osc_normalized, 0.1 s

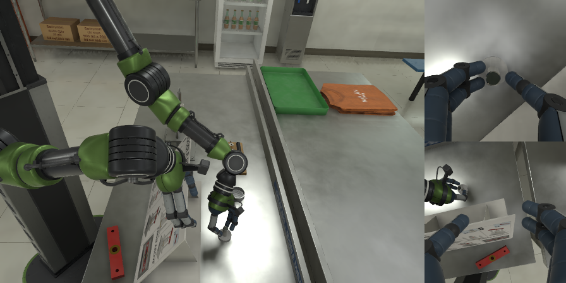R 578 71 342, 30 18 -94, 50 -87 0, 67, tips 0 -43 145, 12 41 147, -12 42 147. L 579 247 46, 25 -6 -97, -21 -98 1, 25, tips 0 21 145, 12 -20 146, -12 -20 146. Base. Camera 833 -235 853, -43 64 -63, 80 59 5

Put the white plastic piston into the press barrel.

[0.000, 0.000, 0.000, 0.000, 0.000, 0.000, -0.08, 0.000, 0.000, 0.000, 0.000, 0.000, 0.000, 0.000, 0.000, 0.000, 0.000, 0.000, 0.000, 0.000, 0.000, 0.000, 0.60, 0.000, 0.000, 0.000, 0.000, 0.000, 0.000, 0.000, 0.000, 0.000, 0.000, 0.000, 0.000]
